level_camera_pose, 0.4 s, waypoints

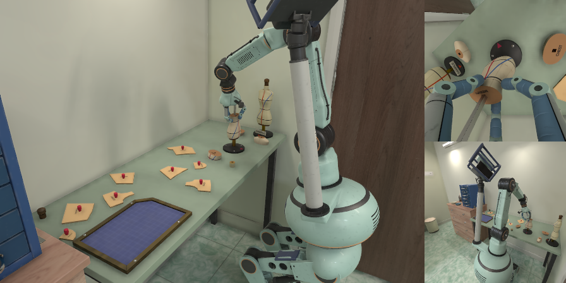R 97 464 1386, 18 94 30, -98 17 4, 37, tips 0 -29 147, 17 10 143, -26 17 146. Base. Camera 631, 0 39 92, 100 0 0
R524616596518594530402517504037t500500500i500500500m500500500 B500500500

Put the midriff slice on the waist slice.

R523609595517594530402517504086t500477500i526515503m481509500
